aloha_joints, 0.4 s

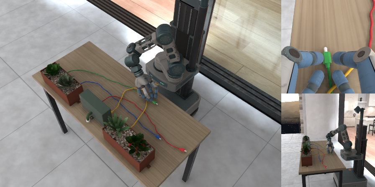R joints -68 110 12 121 -71 56 65, 391 194 39, 3 68 -73, 68 -55 -49, 29, tips 0 -24 157, 24 0 158, 0 24 157, -24 0 157. Torso joints 362. Camera 1175 915 1415, -43 -45 -78, -72 70 -1
[-1.185, 1.917, 0.212, 2.112, -1.243, 0.979, 1.127, 0.18, 0.000, -0.024, 0.157, 0.024, 0.000, 0.158, 0.000, 0.024, 0.157, -0.024, 0.000, 0.157, 0.362]

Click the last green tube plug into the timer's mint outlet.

[-1.212, 1.922, 0.233, 2.130, -1.175, 0.948, 1.066, 0.11, 0.000, -0.018, 0.157, 0.015, 0.000, 0.158, 0.000, 0.018, 0.157, -0.017, 0.000, 0.157, 0.362]
